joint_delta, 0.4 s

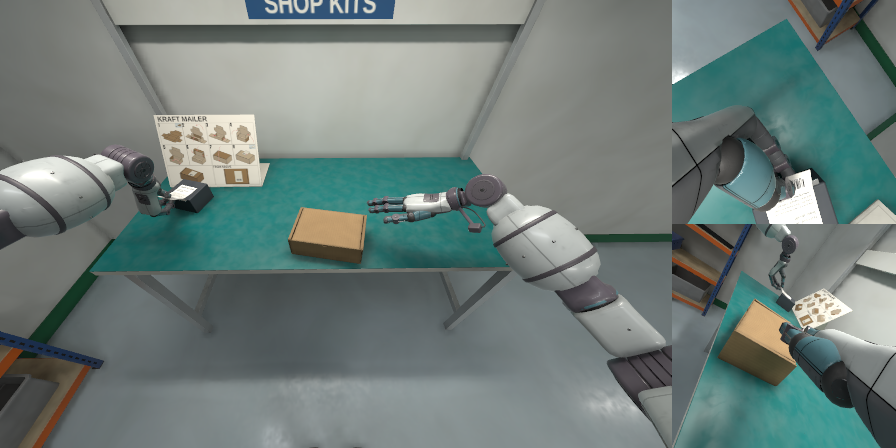R joints 47 47 -25 102 87 -64 -48, 681 -223 900, 14 21 -97, 33 91 24, 35, tips 73 128 91, 38 177 120, 6 189 126. L joints 85 63 -74 77 63 -69 -164, 817 632 899, 79 14 -60, 61 -18 77, 0, tips 21 -48 153, 30 -64 154, 6 -64 154. Torso joints 492. Base. Head 0 48. Camera 188 0 1456, 67 0 -74, 0 -100 0

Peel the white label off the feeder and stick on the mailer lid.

R500500500500500500500499t501499500i500500500m500500500 L522535519550513454498500t501488496i499506498m500503499 B500500500 E500499
